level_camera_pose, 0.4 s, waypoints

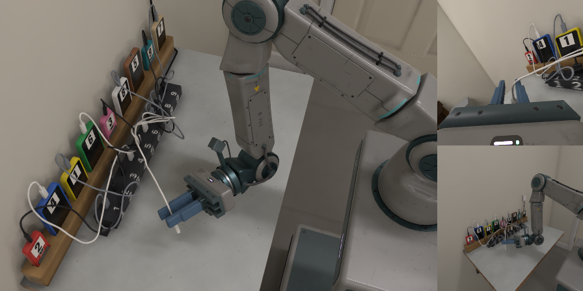R -101 788 397, -81 -4 -59, -55 41 72, 22. Base. Camera 891, 0 81 58, 100 1 0
R475697349419496441445541572022 B500500500

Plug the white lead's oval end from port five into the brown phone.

R476696347419497441444534575022
